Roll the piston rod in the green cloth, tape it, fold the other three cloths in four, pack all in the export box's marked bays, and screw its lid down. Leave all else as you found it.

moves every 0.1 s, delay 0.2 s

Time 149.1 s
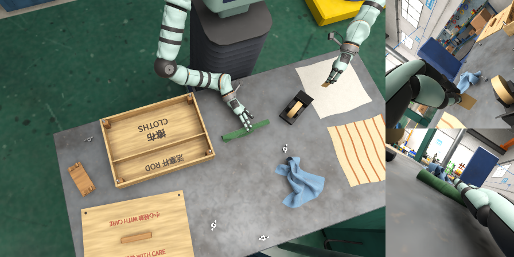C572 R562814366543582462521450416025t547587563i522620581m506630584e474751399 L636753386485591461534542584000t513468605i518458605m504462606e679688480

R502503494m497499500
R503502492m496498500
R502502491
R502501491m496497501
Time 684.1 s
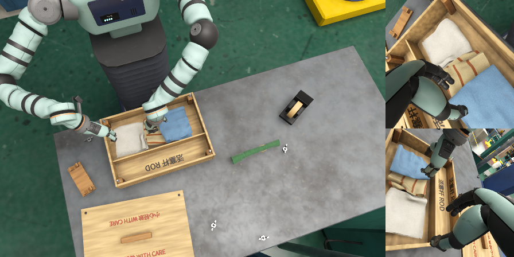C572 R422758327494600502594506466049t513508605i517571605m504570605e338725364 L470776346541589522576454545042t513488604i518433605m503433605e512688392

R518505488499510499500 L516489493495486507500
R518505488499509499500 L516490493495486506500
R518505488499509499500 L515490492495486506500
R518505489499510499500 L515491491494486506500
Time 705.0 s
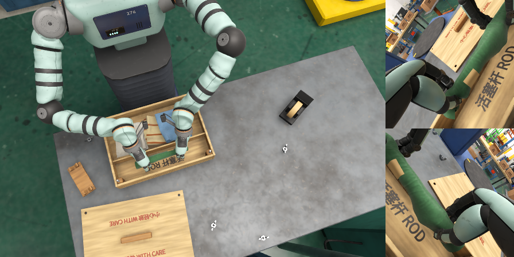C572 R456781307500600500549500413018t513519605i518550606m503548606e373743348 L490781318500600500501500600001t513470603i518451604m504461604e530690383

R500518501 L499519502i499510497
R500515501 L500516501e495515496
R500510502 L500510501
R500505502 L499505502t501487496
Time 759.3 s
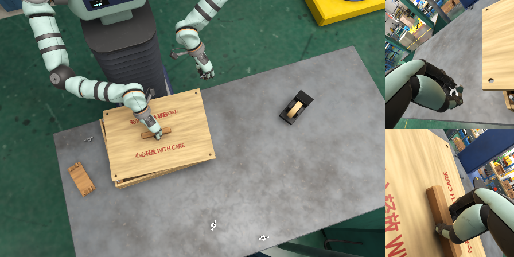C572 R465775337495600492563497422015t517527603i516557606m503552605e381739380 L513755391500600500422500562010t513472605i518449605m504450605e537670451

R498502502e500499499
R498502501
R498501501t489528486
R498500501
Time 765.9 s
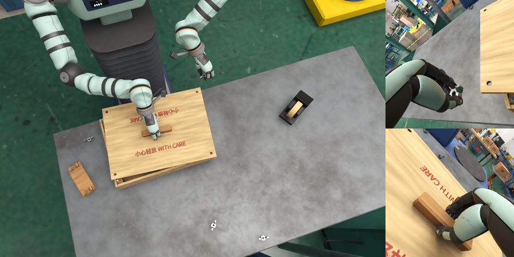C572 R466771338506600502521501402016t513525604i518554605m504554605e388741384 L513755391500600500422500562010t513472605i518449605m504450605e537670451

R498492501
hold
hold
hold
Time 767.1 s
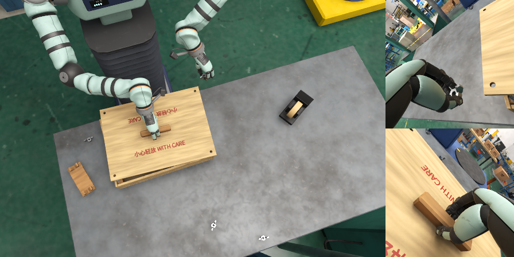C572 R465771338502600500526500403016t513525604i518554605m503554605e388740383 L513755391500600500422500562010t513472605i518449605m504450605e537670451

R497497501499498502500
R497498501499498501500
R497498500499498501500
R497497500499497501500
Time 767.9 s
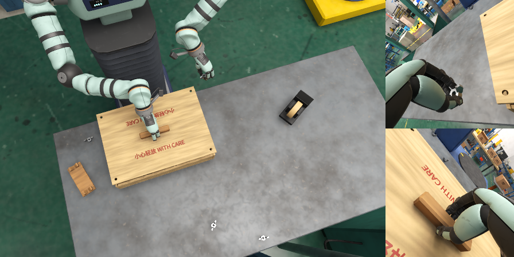C572 R464772337498600497533498406016t513525604i518554605m503554605e386740382 L512755391500600500422500562010t513472605i518449605m504450605e537670451

hold
hold
R499497501
R499498501
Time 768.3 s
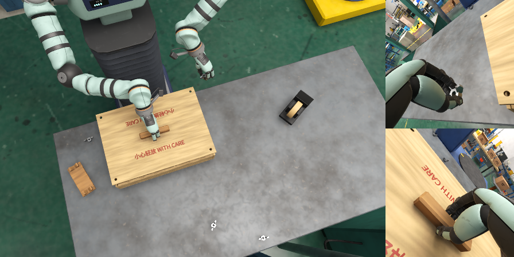C572 R464772337497600497533498406016t513525604i518554605m503554605e386740382 L513755391500600500422500562010t513472605i518449605m504450605e537670451

R498499501
R498500501
R499501501500501501500
R499501501
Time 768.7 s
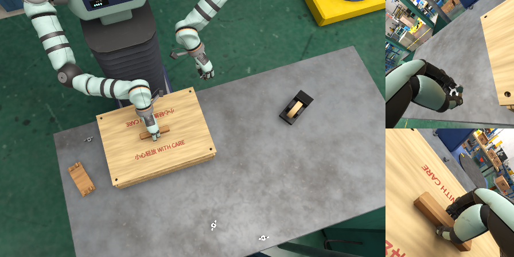C572 R464773337497600497533498406016t513525604i518554605m503554605e386741383 L512755391500600500422500562010t513472605i518449605m504450605e537670451

R499500501500500500500
R499500502
R498501502
R498501501
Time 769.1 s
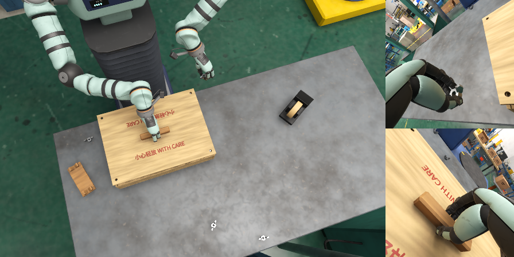C572 R464776337496600497533499406016t513525604i518554605m503554605e387741383 L513755391500600500422500562010t513472605i518449605m504450605e537670451

R498501501
R498500501
R499499501
R499498501
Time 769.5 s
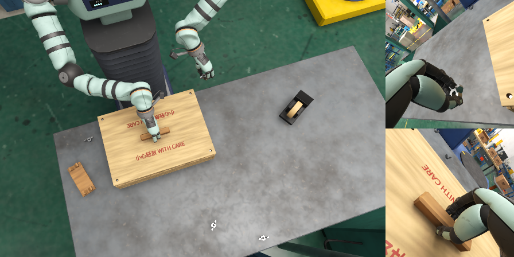C572 R464778337496600497533499406016t513525604i518554605m503554605e387742383 L512755391500600500422500562010t513472605i518449605m504450605e537670451

Rt501521492
hold
hold
R498497502
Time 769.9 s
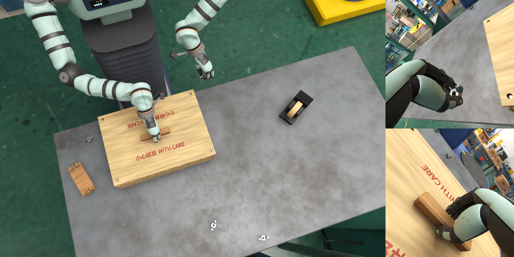C572 R464778337496600497533499406016t513525604i518554605m503554605e387742383 L512755391500600500422500562010t513472605i518449605m504450605e537670451

R498498502
R498500501
R498501501
R499500501
R499500501
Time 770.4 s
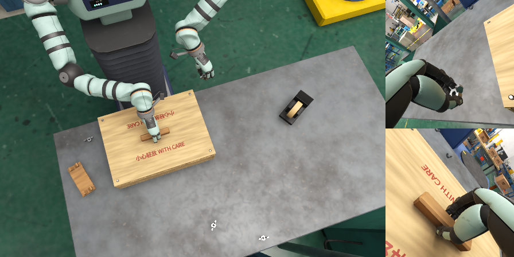C572 R464780337496600497533499406016t513525604i518554605m503554605e387742384 L512755391500600500422500562010t513472605i518449605m504450605e537670451

R499500501
R498500502
R498500502
R498500501
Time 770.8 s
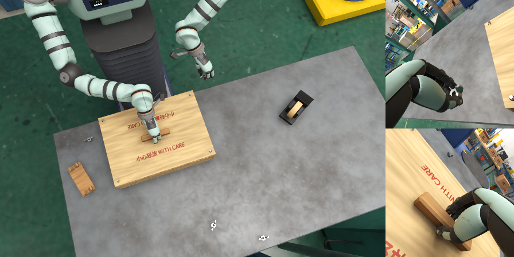C572 R464782337496600497533499406016t513525604i518554605m503554605e387743384 L513755391500600500422500562010t513472605i518449605m504450605e537670451

R499499501
R499498501
hold
hold
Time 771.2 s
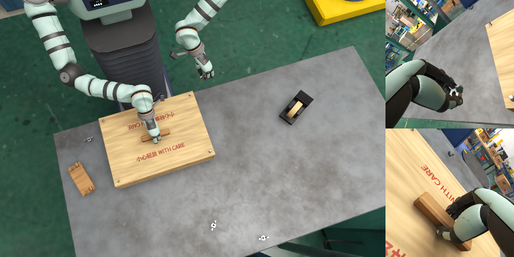C572 R464783337496600497533499406016t513525604i518554605m503554605e387743384 L512755391500600500422500562010t513472605i518449605m504450605e537670451

R498499501t500511497i500493498m500496499
Rt500499500i500499500m500499500
Ri500501500m500501500
Rt500498500i500502500m500502500
Rt500498500i500502500m500502500
Rt500498500i500503500m500503500
Rt500492500i500507500m500507500
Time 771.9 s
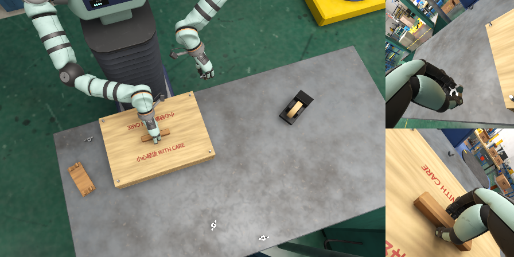C572 R464783337496600497533498406021t513522604i518556605m503556605e387743384 L512755391500600500422500562010t513472605i518449605m504450605e537670451

Rt500493500
hold
hold
R499498501
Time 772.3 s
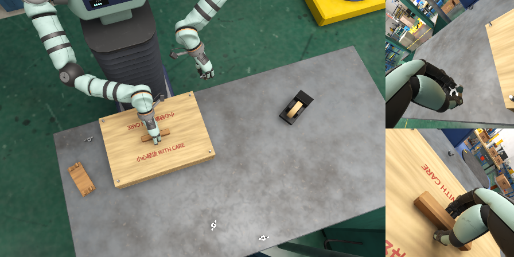C572 R464783337496600497533499406035t513515604i518563605m503563605e387743384 L512755391500600500422500562010t513472605i518449605m504450605e537670451

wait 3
R499492501 L493504498
R499484501e500493495 L487510495
R497477500 L482516491500499500500
R494472500 L478521489
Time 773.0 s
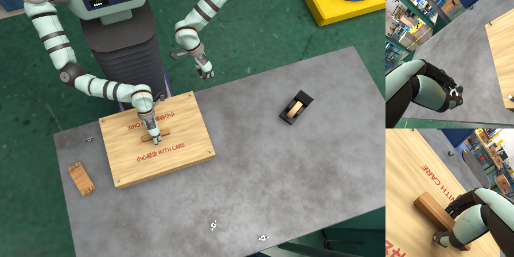C572 R464781337496600497533499406036t513515604i518563605m503563605e387742384 L511757391500600500422500562010t513472605i518449605m504450605e535671447

R482475500501499499500 L480520490499499500500
R470481500 L485515493499499500500
R464488501501499499500 L489510496
R462492501 L493508498
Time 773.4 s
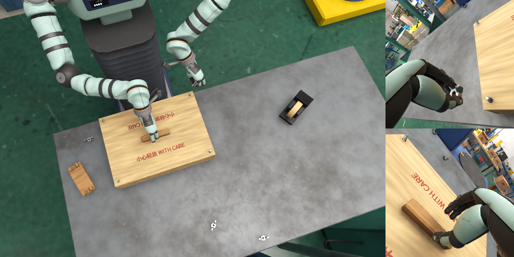C572 R459771337497600498534499406036t513515604i518563605m503563605e380742381 L503766386500600500421500561010t513472605i518449605m504450605e530676435

R461494500501498500500 L495507499500499500500
R461495500501498500500e464503498 L496506499
R461495500501499499500 L496506499
R461496500501499499500 L496506499
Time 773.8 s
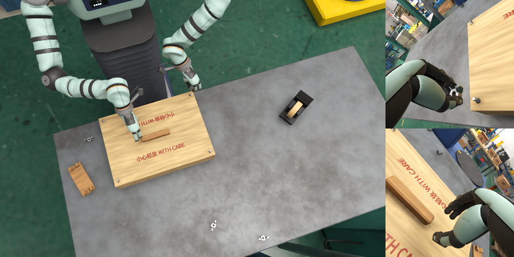C572 R443768336499600499536499407036t513515604i518563605m503563605e364745380 L500770384500600500420500560010t513472605i518449605m504450605e528679431

R461497500501498500500 L497505499
R462499501501498500500 L497505499t501483494i499514494
R462501502 L498504500
R462502502501499500500 L499503500
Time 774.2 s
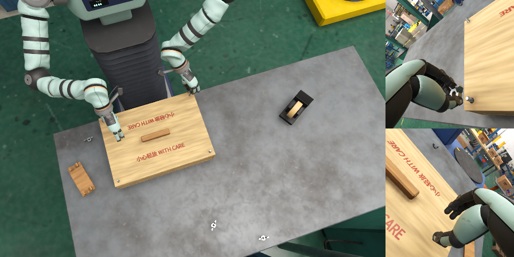C572 R424767336500600500538500408036t513515604i518563605m503563605e348746382 L499774383500600500420500560010t513472605i518449605m504450605e527681429

R463505502501498500500 L499503501
R463506502500498500500 L499503501
R463507503500498500500 L500502501t504482494i498512495
R464508503 L500502501
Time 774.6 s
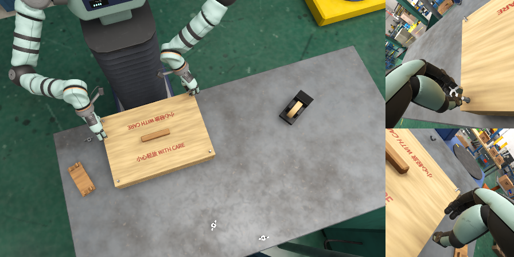C572 R410769336501600500540500408036t513515604i518563605m503563605e333747388 L499776383500600500420500560010t511472605i519450605m504450605e526683428

R466511503500498501500 L500502501
R469516503 L500502501
R478524502500499500500
R488531502
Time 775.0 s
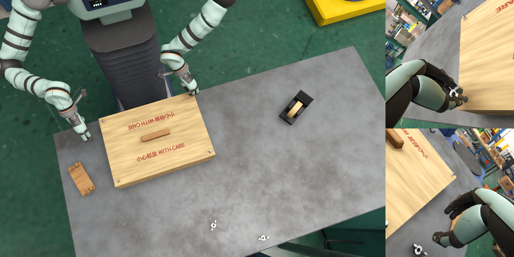C572 R394774337500600500543500410036t513515604i518563605m503563605e320746396 L498777383500600500420500560010t512472605i518450605m504450605e526684428

R495534502
R499534502
R500525502 Lt505482494
R500515502
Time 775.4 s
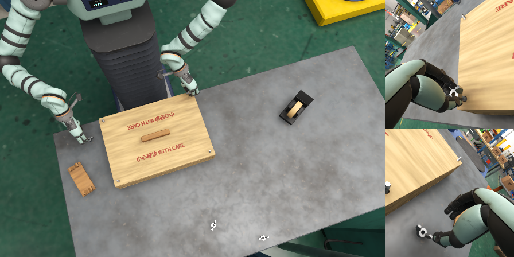C572 R389788337500600501544500410036t513515604i518563605m503563605e319752402 L498778383500600500420500560010t512472605i518450605m504450605e526684427

R501506502
R500501502
hold
hold
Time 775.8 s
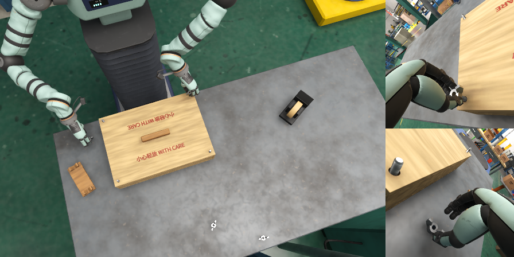C572 R389795338500600500544500410036t513515604i518563605m503563605e320753404 L498778383500600500420500560010t514473605i518450605m504450605e526684427

hold
hold
R501498501 L501499502
R502498501
L501499501
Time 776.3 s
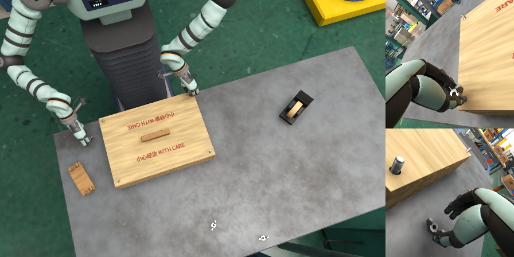C572 R389795338500600500544500410036t513515604i518563605m503563605e320753404 L499778383500600500420500560010t514473605i518450605m504450605e526684428

hold
hold
Lt502481493m500503499
R500499501
R500501501
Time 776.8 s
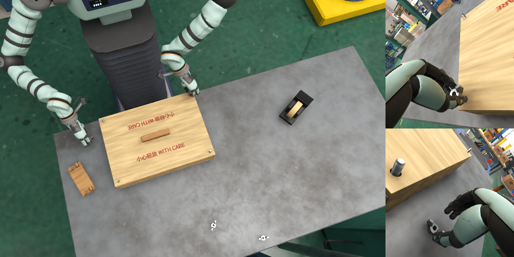C572 R389795338500600500544500410036t513515604i518563605m503563605e320753404 L499778383500600500420500560010t514473605i518450605m504450605e526684428

R500505501 L500500502
R500507501
R500508501 L501500501
R500509501 L501500501
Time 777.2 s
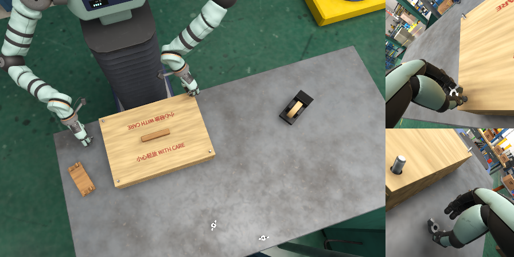C572 R389797338500600500544500410036t513515604i518563605m503563605e320754404 L499778383500600500420500560010t513472605i518450605m504450605e526685428

R500509501 L501502501
R500508501 L500503501
R500507501 L500503502
R501504501 L500502502
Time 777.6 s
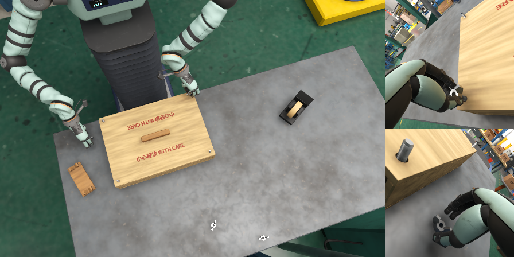C572 R389801338500600500544500410036t513515604i518563605m503563605e321756405 L499779383500600500420500560010t513472605i518450605m504450605e526686427

R501501501
hold
hold
hold
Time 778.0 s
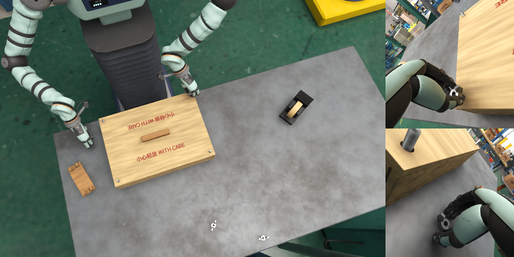C572 R389803337500600500544500410036t513515604i518563605m503563605e322756406 L499780383500600500420500560010t513472605i518449605m504450605e526686427

Rt500505500i500495500m500495500
hold
Ri500495500m500495500
Rt500504500i500495500m500494500
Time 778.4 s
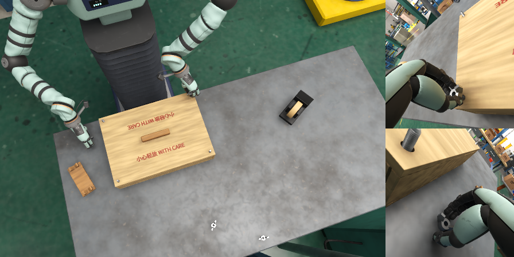C572 R389803337500600500544500410029t513518604i518560605m503560605e322756406 L499780383500600500420500560010t513472605i518449605m504450605e526686427

Rt500504500i500495500m500495500
Ri500495500m500494500
Rt499504500i500495500m500494500
Rt499504500i500495500m500494500
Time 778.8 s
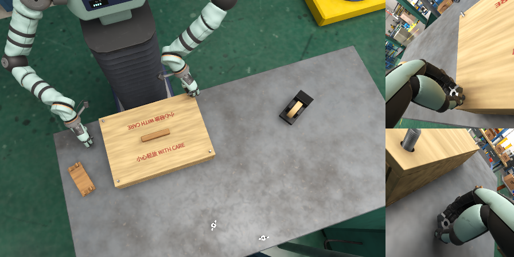C572 R389803337500600500544500410019t513522604i518555605m503554606e322756406 L499780383500600500420500560010t513472605i518449605m504450605e526686427

Ri500495500m500494500
Rt500502500i500495500
Rt500501500i500497500m500498499
R500499501t501508498i500496498m501498498
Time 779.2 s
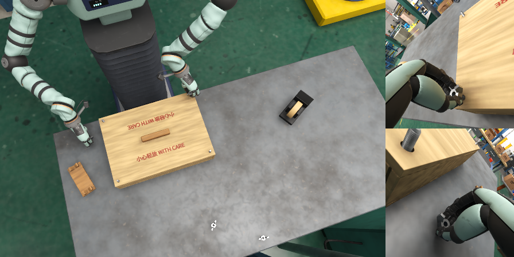C572 R389803337500600500544500410013t512524605i518550606m503549606e322756406 L499780383500600500420500560010t513472605i518449605m504450605e526686427

Rt501514496i499493497m501496498
Rt502519494i499491496m501494497
Rt501514495i499493497m500495498
Rt501511497i500494498
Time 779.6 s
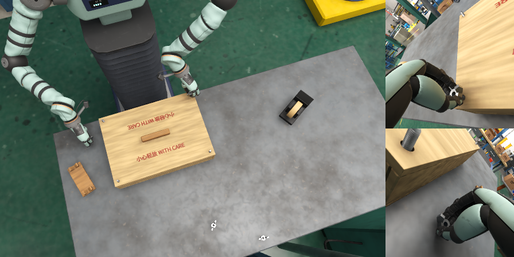C572 R389803337500600500544500410010t513526604i518549605m504549606e322756406 L499780383500600500420500560010t513472605i518449605m504450605e526686427

hold
hold
R500491501i499494498 L500500501
R501483501500499500500 L500501501
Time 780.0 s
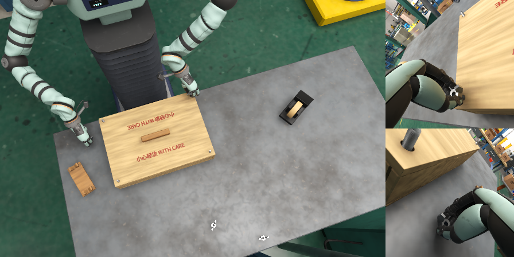C572 R389803337500600500544500410010t513526604i518549605m503549606e322756406 L499780383500600500420500560010t513472605i518449605m504450605e526686427

R501476502500495500500 L501501501
R501471503500491500500 L501501501
R502472504500487500500 Le502507501
R503475504500485500500t501512496i499493497 Le505508503
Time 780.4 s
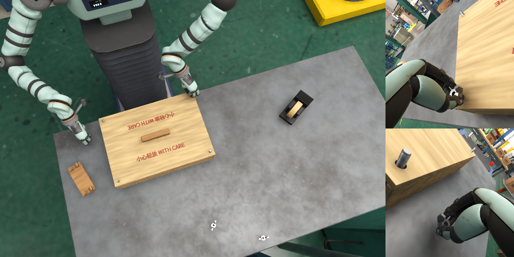C572 R390793338500600500552500415010t513526604i518549605m503549606e319752403 L499781383500600500420500560010t513472605i518449605m504450605e526687427

R503477504500484500500t501514496i499492497
R503478504500483500500t501512496i499493497
R503479504500483500500t501514495i499492497m501494497 Lt501482494i499512496m500505499
R504483505500483500500t501515495i499491497m501493497
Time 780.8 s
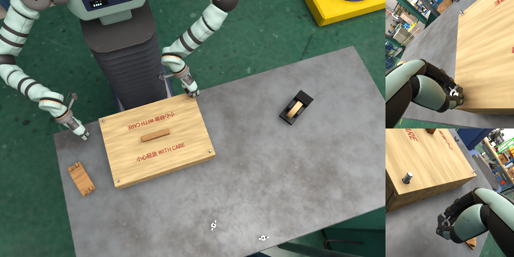C572 R391784339500600500569500428010t513526604i518548605m503549606e315744399 L499781383500600500420500560010t513472605i518450605m504450605e527689428

R506486505500483500500t500510497i500494498m500495498
R507489505501484500500m500495498
R507491506501484500500
R507492507500483500500
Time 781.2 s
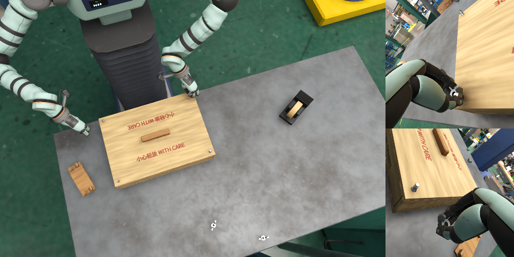C572 R393779341500600500585500448010t513526604i518549605m503549606e314739396 L499781383500600500420500560010t513472605i519450605m504450606e528689428

R507494507500483500500
R508494507500484500500
R508494507500484500500
R508495506500483500500
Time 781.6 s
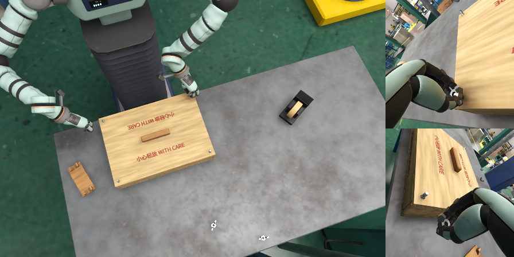C572 R396776344500600500596500471010t513526604i518549605m503549606e316738393 L499781383500600500420500560010t513472605i519450605m504450606e528689428

R509495507500483500500
R509495507500484500500
R508495507500484500500
R507495506500483500500 Lt503481493m500505497
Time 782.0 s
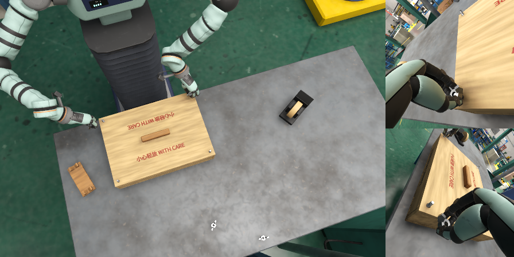C572 R400775346500600500600500499010t513526604i518549605m503549606e320737390 L499781383500600500420500560010t513473605i519450605m504450606e527689428

R508495507500483500500
R508496507500484500500
R508496507500484500500
R508497507500483500500
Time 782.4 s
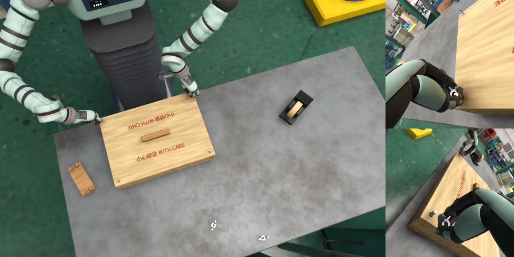C572 R402773349500600500598500522010t513526604i518549605m503549606e324736386 L499781383500600500420500560010t513472605i519450605m503451605e528689428

R508500507500484500500
R507502507500484500500
R507506507500483501500
R506509507500484501500
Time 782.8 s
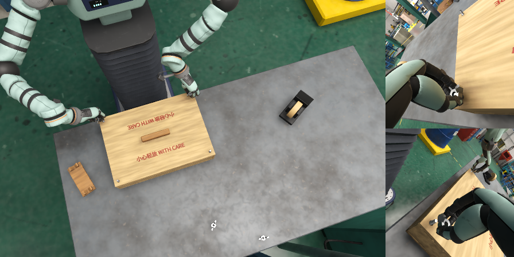C572 R406774352500600500587500549010t513526604i518549605m503549606e330736383 L499781383500600500420500560010t513472605i519450605m503451605e528689428

R505507505500488500500
R503504504500493500500 L500499501
hold
R500499502500499500500
